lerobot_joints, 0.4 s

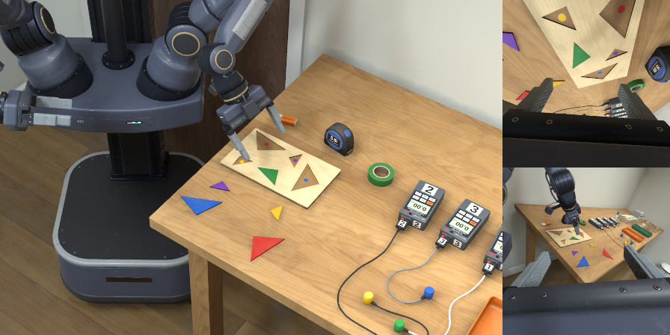R joints -6 28 -9 97 63 82 32, 451 -33 258, -11 98 -19, 89 18 41, 110. L joints 85 24 89 132 90 -69 -94, 366 385 98, 30 48 -82, -61 76 22, 98. Torso joints 415. Camera 1767 343 1434, -70 1 -71, 0 100 1
{"right_j1.pos": -5.8, "right_j2.pos": 27.7, "right_j3.pos": -9.3, "right_j4.pos": 96.8, "right_j5.pos": 63.1, "right_j6.pos": 82.3, "right_j7.pos": 32.4, "right_grip.pos": 100, "left_j1.pos": 85.2, "left_j2.pos": 24.2, "left_j3.pos": 88.7, "left_j4.pos": 131.7, "left_j5.pos": 90.4, "left_j6.pos": -69.0, "left_j7.pos": -93.8, "left_grip.pos": 89, "t1.pos": 415.3}

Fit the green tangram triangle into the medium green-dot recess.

{"right_j1.pos": -5.9, "right_j2.pos": 27.6, "right_j3.pos": -9.2, "right_j4.pos": 96.8, "right_j5.pos": 63.1, "right_j6.pos": 82.3, "right_j7.pos": 32.5, "right_grip.pos": 100, "left_j1.pos": 67.5, "left_j2.pos": 19.0, "left_j3.pos": 81.6, "left_j4.pos": 142.7, "left_j5.pos": 82.4, "left_j6.pos": -80.3, "left_j7.pos": -72.6, "left_grip.pos": 100, "t1.pos": 414.4}
